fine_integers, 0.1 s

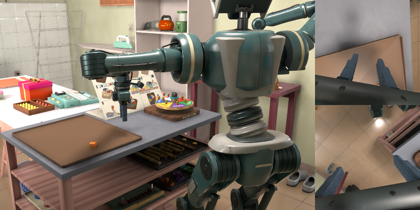R 330 -254 249, 0 0 -100, 0 100 0, 110. L 272 408 84, 0 0 -100, -100 -1 0, 41. Base. Camera -1065 612 530, 93 -25 -28, -26 -97 -1
33033,-25365,24917,0,31414,13,11000,27174,40803,8375,22269,-22112,-25,4130,0,0,0

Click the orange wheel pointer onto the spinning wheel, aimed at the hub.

33035,-25359,24906,0,31416,-3,11000,24016,45174,7175,25846,-17795,-15,4130,-7,10,0
